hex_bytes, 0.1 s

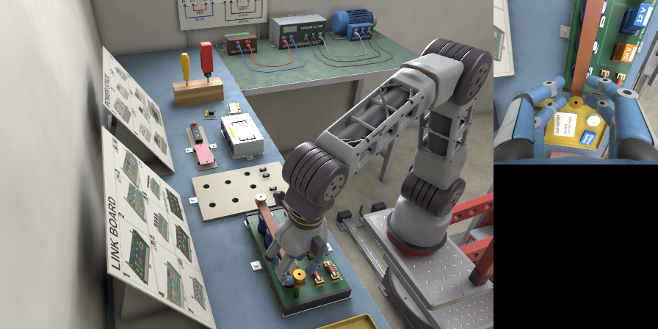R 94 614 453, -4 100 6, 88 1 48, 31, tips 19 -24 146, 18 24 147, -18 24 146, -18 -23 147. Base. Camera 715, 0 62 79, 100 0 0

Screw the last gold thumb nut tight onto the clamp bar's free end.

800800800800800800C918008267FF8007D47FF8007D88018008257FF800800800
